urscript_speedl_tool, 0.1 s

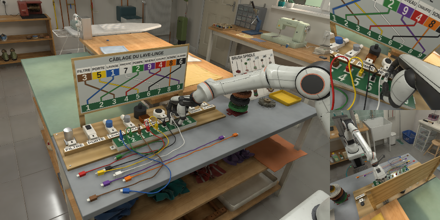R 78 687 1034, -23 97 -5, -44 -5 90, 1, tips 21 51 154, 26 82 157, 10 64 89, -14 61 79, -31 60 72. Base. Camera 727, 3 51 86, 100 -6 0

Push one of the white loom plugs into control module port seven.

speedl(in_tool([-0.005, 0.000, 0.024, 0.00, 0.00, 0.00]), a=5)
rq_move(255)
set_thumb([0.000, 0.000, 0.000])
set_index([0.000, 0.000, 0.000])
set_middle([0.000, 0.000, 0.000])
set_ring([0.000, 0.000, 0.000])
set_little([0.000, 0.000, 0.000])
set_base([0.000, 0.000, 0.00])
